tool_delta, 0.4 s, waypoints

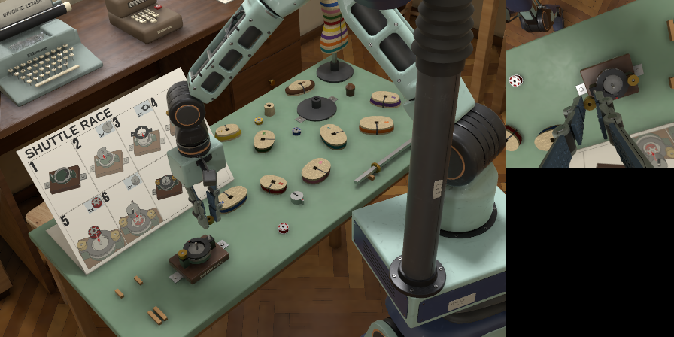R -182 932 957, 1 100 0, -79 0 -61, 18. Base. Camera 1042, -6 65 76, 100 10 0

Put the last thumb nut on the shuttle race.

R499510522499499493494 B500500500
